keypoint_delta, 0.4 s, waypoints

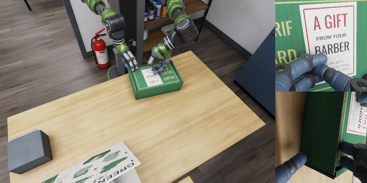R -24 623 576, 44 63 -64, 36 -78 -51, 46, tips 0 -29 145, 12 34 147, -12 34 147. L 91 594 540, -20 97 -13, -97 -21 -7, 0, tips 0 -4 140, 12 0 143, -12 5 142. Base. Camera 1517, 1 82 57, 100 -1 0

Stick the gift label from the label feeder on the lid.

R501504499504490494493518510t500500500i500486498m500485498 L505504431501501500501501500t500486491i500511494m500509495
